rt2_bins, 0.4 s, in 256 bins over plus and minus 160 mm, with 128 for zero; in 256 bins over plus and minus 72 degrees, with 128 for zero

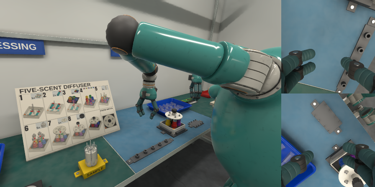R 335 -95 190, 0 0 -100, -79 62 0, 45, tips 0 -32 145, 12 30 147, -12 31 147. L 384 240 131, 0 0 -100, -96 -27 0, 39, tips 0 29 145, 12 -28 146, -12 -28 146. Base. Camera -100 679 436, 75 -60 -28, -62 -79 5

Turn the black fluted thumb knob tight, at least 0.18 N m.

1 128 128 128 128 128 128 164 128 128 128 128 128 128 128 128 128 128 128 128 128 128 128 176 128 128 128 128 128 128 128 128 128 128 128 128
